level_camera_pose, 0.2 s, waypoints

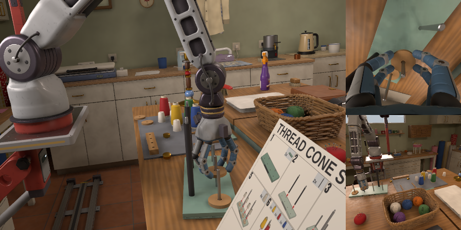R 86 387 805, 0 100 0, 87 0 49, 39, tips 18 -28 147, 18 28 146, -18 30 146, -18 -30 146. Base. Camera 458, -2 27 96, 100 8 0
R522597451500600500587500549039t500500500i500500500m500500500r500500500 B500500500

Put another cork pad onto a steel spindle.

R522605451500600500587500549024t499506499i501491498m501490498r501511498
